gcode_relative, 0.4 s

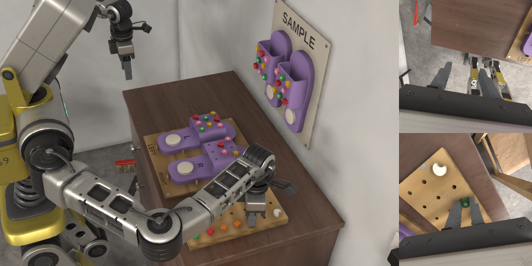R 494 -358 15, 0 0 -100, -39 -92 0, 18. L 333 252 140, 0 0 -100, -6 -100 0, 56. Base. Camera 100 -985 920, 28 71 -65, 93 -37 0

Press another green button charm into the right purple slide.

T1 G91 G1 X5.4 Y25.0 Z39.1 A0.0 B0.0 C-4.4 S0.0
